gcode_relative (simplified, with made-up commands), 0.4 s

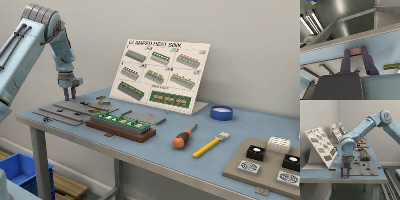R 586 277 8, 1 0 -100, 100 -5 1, 25. Base. Camera -156 -639 335, 81 52 -28, 54 -84 2

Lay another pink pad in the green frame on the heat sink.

G91 G1 X-0.8 Y-0.5 Z14.0 A0.0 B0.0 C0.0 S21.4
